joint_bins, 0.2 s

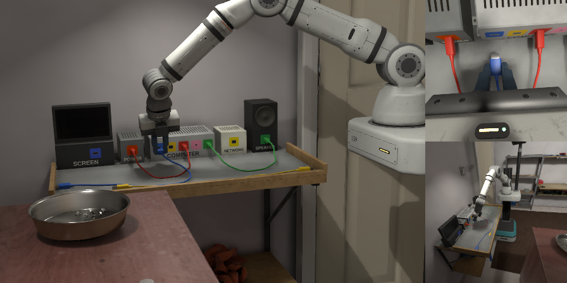R joints 15 58 74 -34 50 96, 683 -279 53, -6 -41 -91, -100 0 7, 18. Torso joints 544. Base. Camera 921 1328 442, -23 -95 -22, -97 25 -3

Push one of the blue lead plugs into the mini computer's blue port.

128 128 127 128 128 128 1 128 128 128 128
